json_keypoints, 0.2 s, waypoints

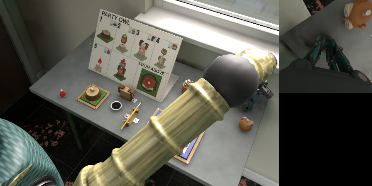R 872 -505 817, -1 -1 -100, -72 69 0, 16. Base. Camera 33 -471 1709, 56 33 -76, 51 -86 0
{"arm": {"points": [872.8, -504.0, 936.9, 884.9, -517.6, 816.9, 858.9, -492.6, 816.9]}, "base": [0.0, 0.0, 0.000]}

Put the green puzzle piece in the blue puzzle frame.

{"arm": {"points": [839.9, -488.5, 986.9, 847.2, -495.8, 866.9, 831.4, -483.5, 866.9]}, "base": [0.0, 0.1, 0.000]}
